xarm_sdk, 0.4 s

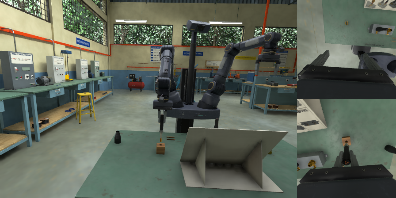R 516 -258 206, 0 0 -100, -5 -100 0, 19. L 313 421 500, 0 0 -100, 0 -100 0, 110. Base. Camera 1428 -295 515, -98 -5 -19, -6 100 3
right.set_servo_cartesian([516.5, -258.3, 206.4, 179.9, 0.1, -2.9])
right.set_gripper_position(150)
left.set_servo_cartesian([313.0, 421.3, 500.4, 179.9, 0.1, 0.0])
left.set_gripper_position(850)
base.move(0.0, 0.0, 0.0)

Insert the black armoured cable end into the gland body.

right.set_servo_cartesian([502.6, -225.3, 218.3, 179.9, 0.1, -2.9])
right.set_gripper_position(0)
left.set_servo_cartesian([313.0, 421.1, 500.4, 179.9, 0.1, 0.0])
base.move(0.1, 0.1, 0.0)
